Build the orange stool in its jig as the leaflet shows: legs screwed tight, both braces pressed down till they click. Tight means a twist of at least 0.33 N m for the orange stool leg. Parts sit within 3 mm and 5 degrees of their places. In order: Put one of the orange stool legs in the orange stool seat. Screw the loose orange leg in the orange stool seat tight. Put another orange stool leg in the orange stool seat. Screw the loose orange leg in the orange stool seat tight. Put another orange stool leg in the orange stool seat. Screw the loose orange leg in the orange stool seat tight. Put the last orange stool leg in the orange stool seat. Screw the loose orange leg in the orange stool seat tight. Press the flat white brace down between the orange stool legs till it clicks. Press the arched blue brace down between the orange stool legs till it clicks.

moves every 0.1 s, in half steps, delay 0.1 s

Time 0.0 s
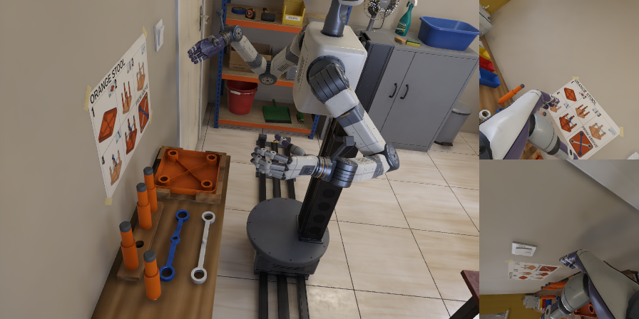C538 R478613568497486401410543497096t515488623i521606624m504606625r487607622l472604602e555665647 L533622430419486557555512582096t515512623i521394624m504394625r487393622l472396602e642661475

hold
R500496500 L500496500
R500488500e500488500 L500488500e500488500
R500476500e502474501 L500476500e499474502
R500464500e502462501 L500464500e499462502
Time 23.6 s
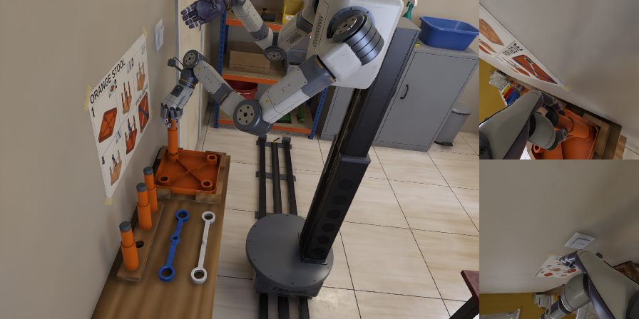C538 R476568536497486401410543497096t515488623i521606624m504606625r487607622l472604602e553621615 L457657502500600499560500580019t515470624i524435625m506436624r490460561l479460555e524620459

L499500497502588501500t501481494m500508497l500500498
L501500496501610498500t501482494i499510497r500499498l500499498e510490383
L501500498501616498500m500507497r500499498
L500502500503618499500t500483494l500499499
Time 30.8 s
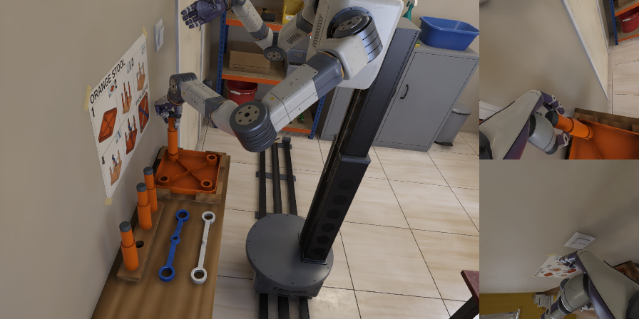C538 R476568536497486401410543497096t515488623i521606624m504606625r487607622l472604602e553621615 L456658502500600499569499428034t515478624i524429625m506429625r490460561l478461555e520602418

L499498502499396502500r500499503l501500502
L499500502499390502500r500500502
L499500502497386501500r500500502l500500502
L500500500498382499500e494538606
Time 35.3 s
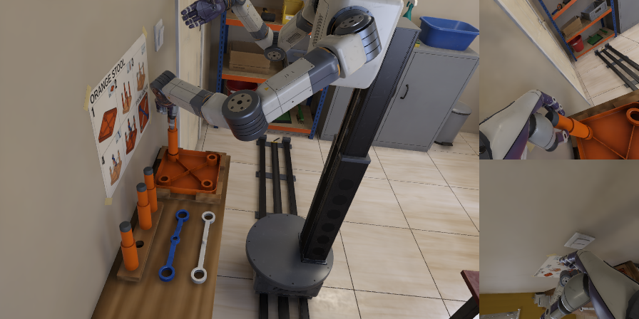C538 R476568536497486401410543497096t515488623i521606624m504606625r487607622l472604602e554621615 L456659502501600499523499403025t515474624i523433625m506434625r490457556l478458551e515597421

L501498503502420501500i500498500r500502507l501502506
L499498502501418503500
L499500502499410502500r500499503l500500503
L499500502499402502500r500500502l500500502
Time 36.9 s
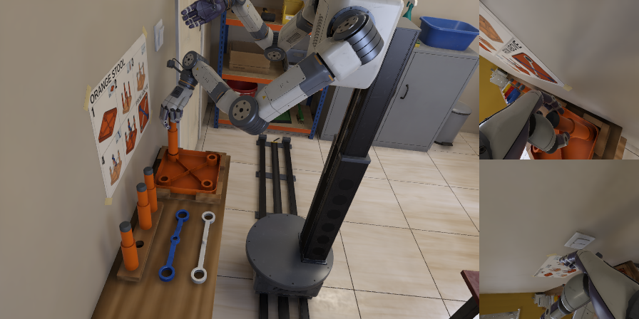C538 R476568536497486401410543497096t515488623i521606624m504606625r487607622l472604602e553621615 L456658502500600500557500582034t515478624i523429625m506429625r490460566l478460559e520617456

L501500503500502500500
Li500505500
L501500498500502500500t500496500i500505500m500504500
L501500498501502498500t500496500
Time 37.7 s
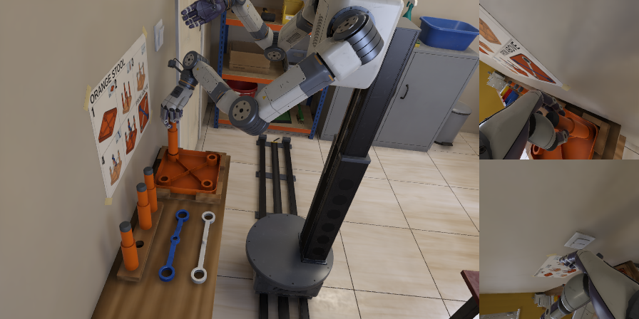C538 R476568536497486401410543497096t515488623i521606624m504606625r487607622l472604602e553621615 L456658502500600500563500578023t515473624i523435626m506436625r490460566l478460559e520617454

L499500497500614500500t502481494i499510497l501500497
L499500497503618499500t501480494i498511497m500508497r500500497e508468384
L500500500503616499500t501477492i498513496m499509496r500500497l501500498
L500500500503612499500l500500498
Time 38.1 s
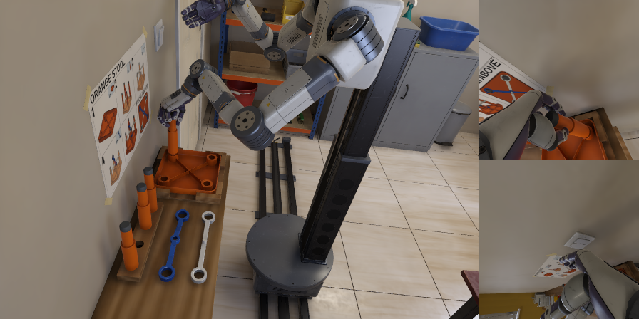C538 R476568536497486401410543497096t515488623i521606624m504606625r487607622l472604602e553621615 L456659502500600499599500514019t516470624i524436625m506436624r490460563l479460556e522613433

L500502500503608499500t501478493m500509497r500500497l500500498e493444432
L500502500503602499500t501480493i498513496m500508497l500500498e478430448
L500502500503592499500
L498502499503584499500t502482494i498511497m500508497r500499498l500499498
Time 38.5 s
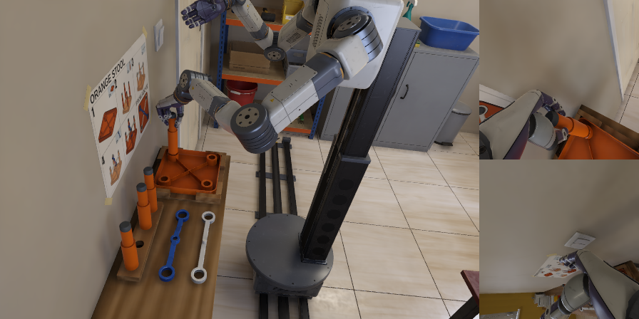C538 R476568536497486401410543497096t515488623i521606624m504606625r487607622l472604602e553621615 L457659502501600499585499448018t515470624i524436625m506436624r490460560l479460554e520602418

L498502499501582498500t502483495m500507498r500499498
L498502499500580500500
L497502501501580498500t500484495i498511497m500506498r500499499l500499499
L500502500503572499500t500485495i498510497
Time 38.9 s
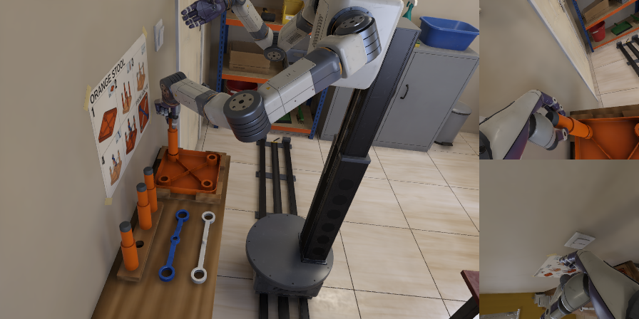C538 R476568536497486401410543497096t515488623i521606624m504606625r487607622l472604602e553621615 L456659502500600499541499409019t516470624i524436625m506436624r490460558l478459552e515595419

L500502500503544499500m500505498r500499499l500499499
Lt500487496i499509497r500499499
L500500500m500504498
Lt501483495i499510497m500506498r499498499
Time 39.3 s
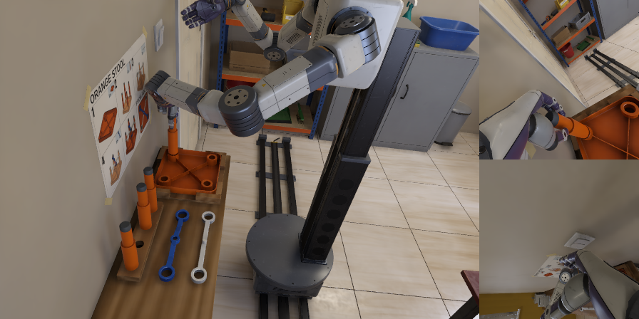C538 R476568536497486401410543497096t515488623i521606624m504606625r487607622l472604602e553621615 L456659502500600500502500400019t515471624i524436625m506437624r490458556l478458551e512595424

Lt500487497i499508498m500504499r500499500
L500500500500498500500t500494498i499503499m500502499
L500500500500494500500t500501500i500499500m500499500r500501500
L500502500500474500500t500503500i500497500m500497500r500501500
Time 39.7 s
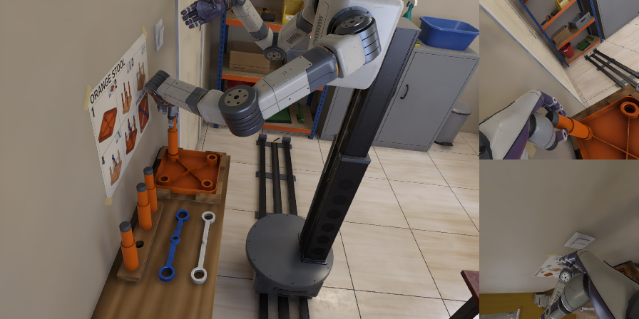C538 R476568536497486401410543497096t515488623i521606624m504606625r487607622l472604602e553621615 L456659502500600500502500400020t515471624i524436625m506436624r490457556l478458551e512595424

L500502500497444501500t500504500i500496500m500496500
L501502498497426501500t500505500i500494500m500494500r500501502l500501501
L500498500500422500500r500501506l501502505e522506472
L502498501502422501500m501497501r500501506l500501504
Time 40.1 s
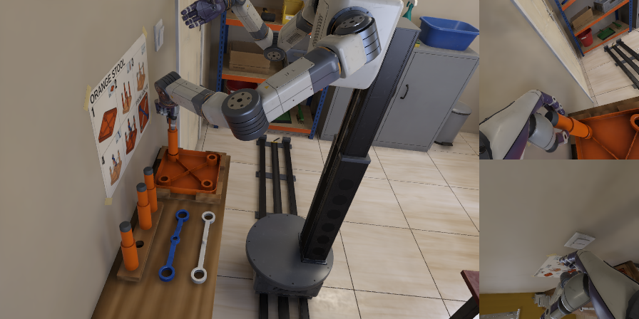C538 R476568536497486401410543497096t515488623i521606624m504606625r487607622l472604602e553621615 L456659502500600498535498406029t515475624i524431625m506432624r490458556l478458551e515595419

L501498503502422501500l501502504
L501500503499414502500r500500502l501502503
L497500501499404502500r500500502l501501503
L497500501499396502500r500500502
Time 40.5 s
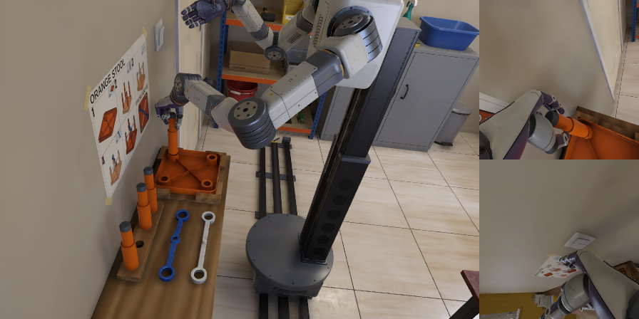C538 R476568536497486401410543497096t515488623i521606624m504606625r487607622l472604602e554621615 L457659502501600499580499439034t515478624i524429625m507429625r490459563l479461556e519600418

L500498500499390502500r500500502e501552570
L500500500498384499500r500500502l500500502
L500500500498382499500
L501502503498382499500e487528618
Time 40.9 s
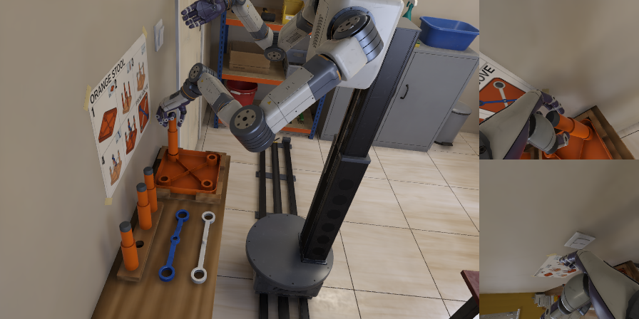C538 R476568536497486401410543497096t515488623i521606624m504606625r487607622l472604602e553621615 L456659502500600501599500512034t515478624i524429625m507429625r490459565l479461559e520611430

L501502503496384499500
L502500501496406499500
L504500501496450499500
hold
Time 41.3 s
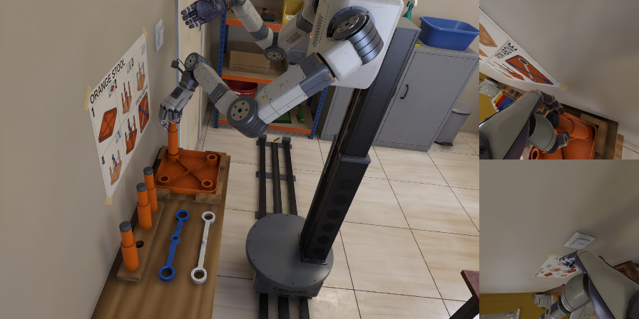C538 R476568536497486401410543497096t515488623i521606624m504606625r487607622l472604602e553621615 L456659502500600501563500578034t515478624i524429625m507429625r490459566l479461560e519615453

hold
hold
L500502500500502500500t500496500i500505500m500505500
hold
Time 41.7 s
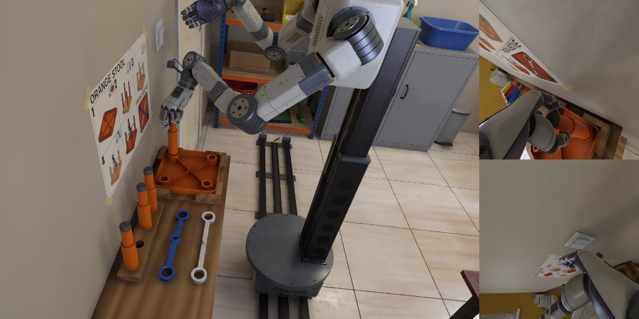C538 R476568536497486401410543497096t515488623i521606624m504606625r487607622l472604602e553621615 L457659502500600499557500582034t515478624i524429625m507429625r490459566l479461560e519615455

L500500500500502500500i500505500m500505500
L502500501501504498500t500497500i500505500m500505500
Lt500497500
L500500500500510500500t500497500
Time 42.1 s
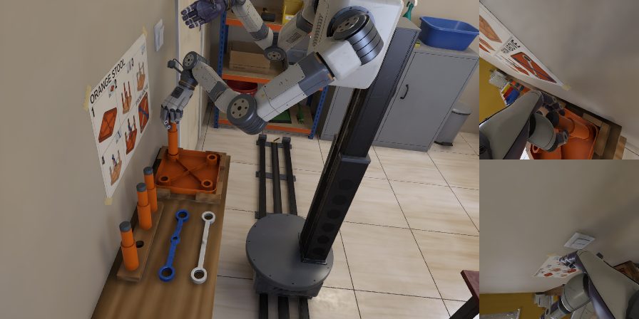C538 R476568536497486401410543497096t515488623i521606624m504606625r487607622l472604602e553621615 L457659502500600500559500581024t515474624i524435625m507435625r490459566l479461560e519615454

L500500500500548500500t500496499i499503499m500503499
L500502500500588500500t501485496i498508498m499508497r500500498l500499498e504490406
L501500498500610500500t502479493i498511496m499511495r500500497l501500497
L501500498503616499500t501484495i499509497m500508496l501500497
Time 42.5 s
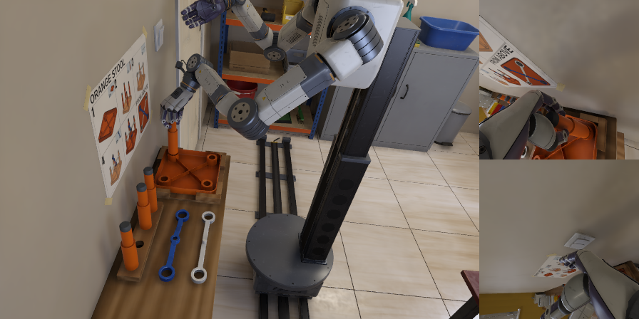C538 R476568536497486401410543497096t515488623i521606624m504606625r487607622l472604602e553621615 L456659502500600499581500558020t515472624i524436625m506437625r490459566l479461559e519615445

L500502500503618499500t501482495i499511497m500509497r500500497l501499497e509460393
L500500500503616499500t500481494m500509496r500500497l501500497
L500500500503610499500t500480494i498512497l500500498
L501502503503606499500t499483495i498511497m500509497r500500497l500500498e485436446
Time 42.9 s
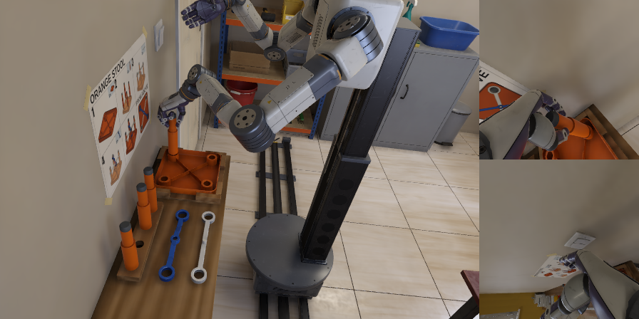C538 R476568536497486401410543497096t515488623i521606624m504606625r487607622l472604602e553621615 L456659502501600499598499480019t516471624i525437625m506437625r490459561l479460555e520607424

L502502501503596499500t499485496i498510497m500508497l500500498
L500502500503586499500t500487496i498508497r500499497l500499498
L500502500501576498500t501488497m500507498l500499498
L500502500501576498500t501489497i498507498r499499498
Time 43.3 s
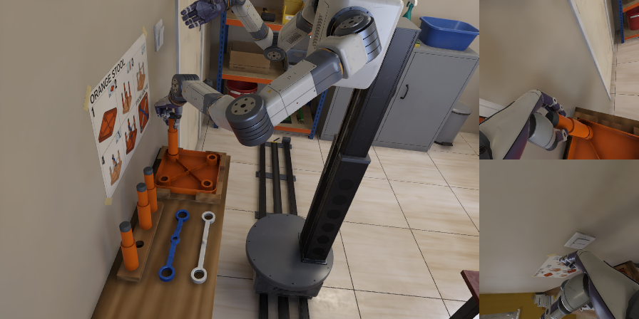C538 R476568536497486401410543497096t515488623i521606624m504606625r487607622l472604602e553621615 L456659502500600499562499422019t515471624i524437625m506437625r491459558l479460553e517596417

L500502500501576498500l500499499
L501502498501576498500i499507498r499499499
L500502500502558501500t500489497m500506498l500499499
Lr500498499
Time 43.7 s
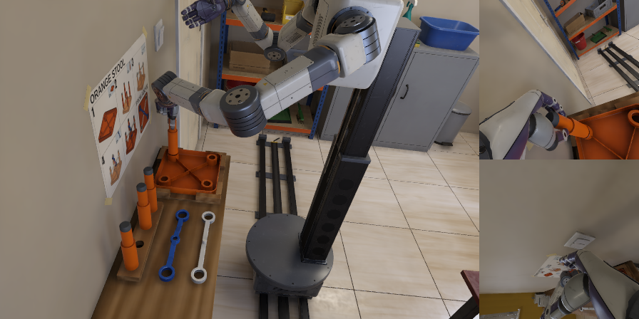C538 R476568536497486401410543497096t515488623i521606624m504606625r487607622l472604602e553621615 L456659502500600499513499401019t515471624i524436625m506437626r490458557l478459551e512594422

L501500498500506500500
Lt499489497i499506498m500505498
hold
hold
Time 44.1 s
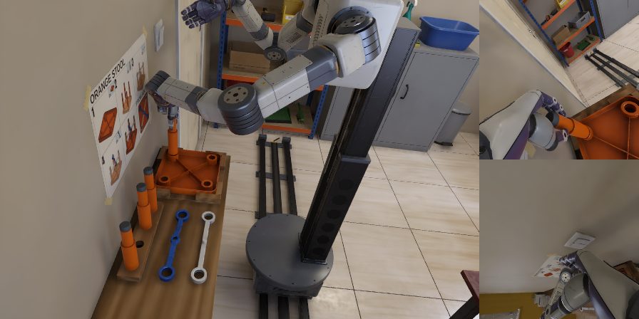C538 R476568536497486401410543497096t515488623i521606624m504606625r487607622l472604602e553621615 L456659502500600500502500400019t515472624i524437625m507437626r490457556l478458550e512594424

L502500501500498500500t500495499i499503499m500502499
L500500500500494500500t500501500i500499500m500499500
L500502500500474500500t500503500i500497500m500497500
L501502498498446499500t500504500i500495500m500496500
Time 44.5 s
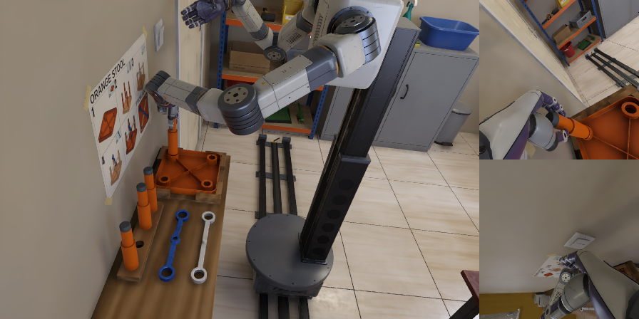C538 R476568536497486401410543497096t515488623i521606624m504606625r487607622l472604602e553621615 L456659502500600500504500400021t515473624i524436625m507437625r490457556l478458550e512594424

L501500498500428500500t500506500i500493500m500491500r500501502l500501501
L502498501499424502500t500503500m500494500r500502506l501502505
L501498503502426501500r500501504l500502504
L501500503502426501500r500502506l500500505
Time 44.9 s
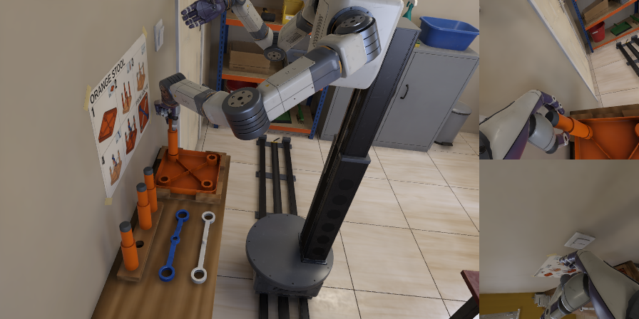C538 R476568536497486401410543497096t515488623i521606624m504606625r487607622l472604602e553621615 L456659502500600499546499411034t515478624i524429625m507429625r490458558l478460552e515593417

L499500502500418500500i499500500r500501505l500501504
L500498500499408502500l501501504
L497498501499398502500
L498500499499390502500r500500501
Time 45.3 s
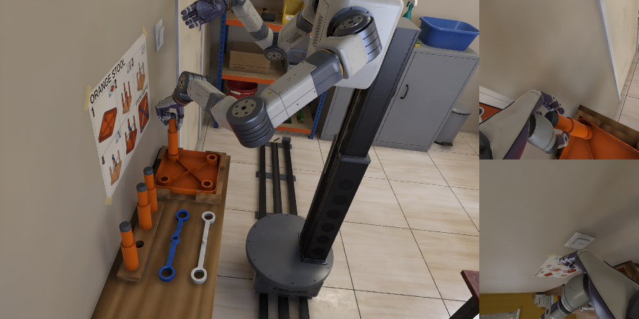C538 R476568536497486401410543497096t515488623i521606624m504606625r487607622l472604602e553621615 L457659502501600500583499444034t515478624i524428625m507428625r490460564l478461558e518600418

L499500502498384499500
L500500500498382499500e491542602
L499500502498382499500
L500500500496382501500
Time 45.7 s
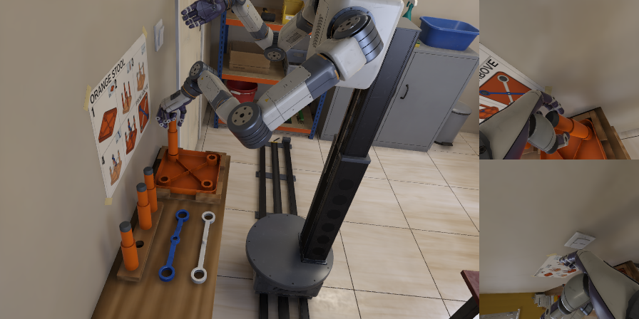C538 R476568536497486401410543497096t515488623i521606624m504606625r487607622l472604602e553621615 L456659502500600501596499528034t515478624i523428625m507428625r490460566l479461559e519610434

L504502501496400499500e492512605
L506502502496442499500
hold
hold
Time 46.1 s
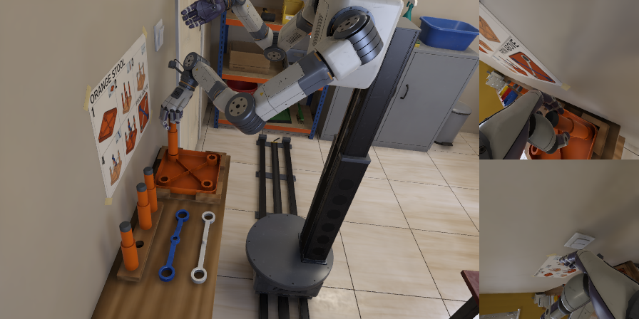C538 R476568536497486401410543497096t515488623i521606624m504606625r487607622l472604602e553621615 L456659502500600500559500581034t515478624i523429625m507428625r490460566l479461559e517614453

hold
Lt500497500i500503500m500504500
L500500500t500496500i500504500m500505500
L500500500501502498500t500496500i500504500m500505500
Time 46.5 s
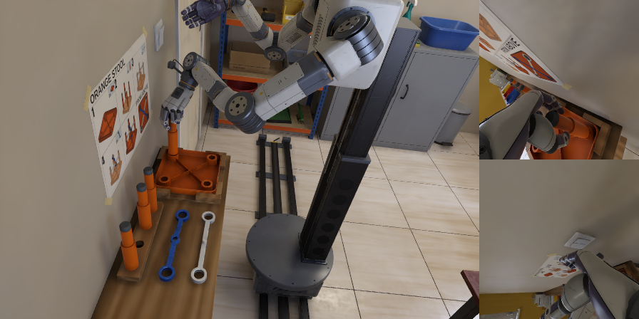C538 R476568536497486401410543497096t515488623i521606624m504606625r487607622l472604602e553621615 L457659502500600499558501582033t515477624i523429625m507429625r490460566l479461559e517614454

Lt500496500i500504500m500506500
L500500500500502500500t500497500i500504500
L500500500500510500500t500497500i500505500
L500500500500548500500t501496499i500502499m500503498
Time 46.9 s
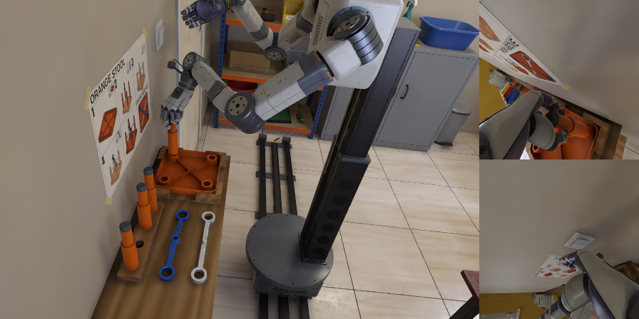C538 R476568536497486401410543497096t515488623i521606624m504606625r487607622l472604602e553621615 L457659502500600500559500581023t515473624i523434625m507435626r490460566l479461559e517614453

L498500499500590500500t502484495i499507497m499509496r500500498l500499499e504488406
L501502498502612501500t502474491i498512496m499513494r500500497l501500497
L501500498503616499500l501500497e509466387
L500500500501616498500r500500497l501499497
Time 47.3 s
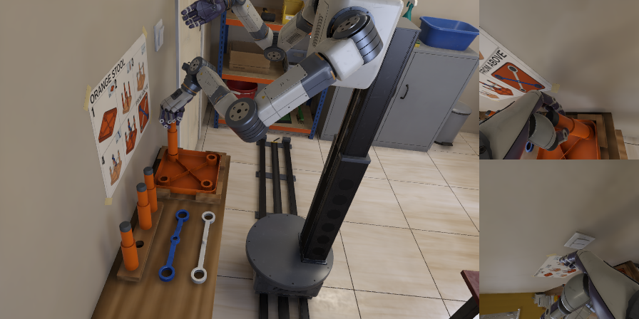C538 R476568536497486401410543497096t515488623i521606624m504606625r487607622l472604602e553621615 L456659502500600499591500540019t517471624i523435625m506438625r490459564l479461558e518611438

L500500500501616498500t500477492r500500497l501500498
L500500500503610499500t499479493m500511496l500500498e499446428
L499502502503602499500t499481493i499511497m500510496r500500497l500500498e484434448
L502502501503592499500t498482494i499510497m500509496l500500498
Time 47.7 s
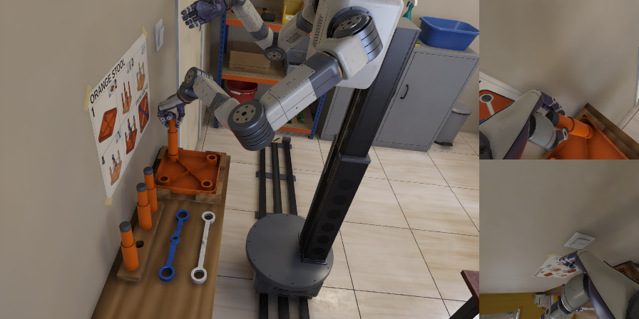C538 R476568536497486401410543497096t515488623i521606624m504606625r487607622l472604602e553621615 L456659502501600498592499461019t517470624i523435625m506437625r490460561l479461555e519602420

L502502501503580499500t499484495i499509498m500509497r500499497l500499498
L500502500503574499500t499485496i499508498m500508497
L500500500503560499500t500486496l500499499
L500500500502532501500t499487496i499507498r500499499l500499499
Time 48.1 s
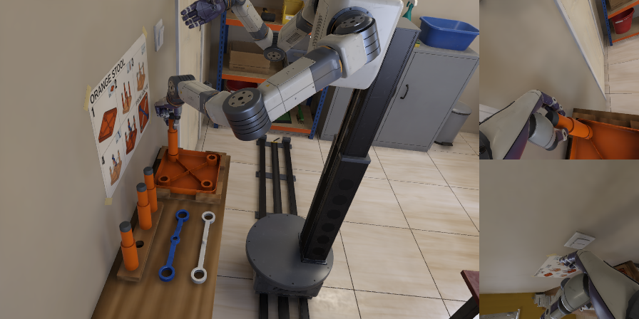C538 R476568536497486401410543497096t515488623i521606624m504606625r487607622l472604602e553621615 L456660502500600499559499419019t515470624i523436625m506437625r490459558l479460552e514592417

L500500500500510500500m500507497
Lt499487496r499499499l500499499
Lr499499499
Lt499489497i499505498m500506498
L500500500500498500500t500496499i500502499m500502499r501500500
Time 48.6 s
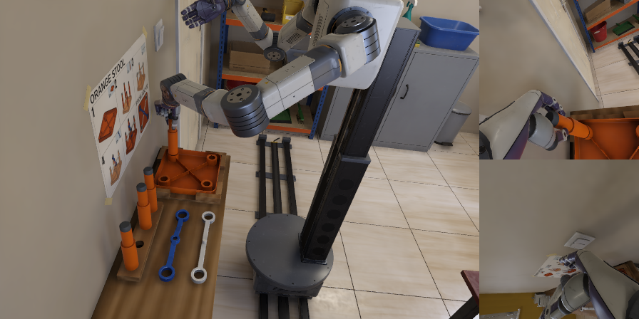C538 R476568536497486401410543497096t515488623i521606624m504606625r487607622l472604602e553621615 L456660502500600500542500409019t515471624i524436625m506437625r490458556l478458551e514591417

L500500500500492500500t500501500i500499500m500499500
L502502501500470500500t500503500i500497500m500497500
L503502499500446500500t500504500i500495500m500495500
L503500499500432500500t500506500i500494500m500492500r499501502l500500503
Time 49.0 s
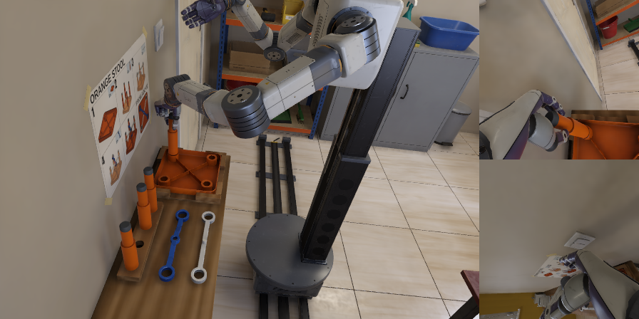C538 R476568536497486401410543497096t515488623i521606624m504606625r487607622l472604602e553621615 L456660502500600500554499416024t515473624i524433625m506435625r491458556l478458551e514591417

L500498500500420500500t500504500i500496500r499502506l500501503
L497498501500410500500m501497500r499500505l501502506
L497500501499402502500r500501503l500501503
L499500502497392501500r500500502
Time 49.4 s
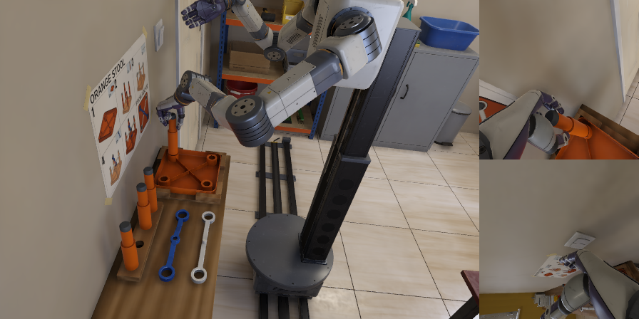C538 R476568536497486401410543497096t515488623i521606624m504606625r487607622l472604602e553621615 L457660502501600500591499459034t515478624i524429625m506428625r490459562l478460555e517598418

L499498502497384501500r500500502l500500502
L499498502497382501500r500500502e491542601
L501500503498384499500r500500502
L501500503498384499500r500500502l500500501
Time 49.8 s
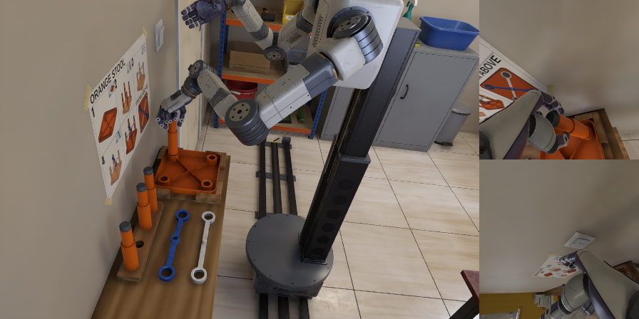C538 R476568536497486401410543497096t515488623i521606624m504606625r487607622l472604602e553621615 L456659502500600500596500529034t515478624i524428625m507428625r490459564l478460557e517609434

L504502501498400499500r500500502e492514603
L504500501498444499500l501500501
L502500501498482499500
Ll501501501
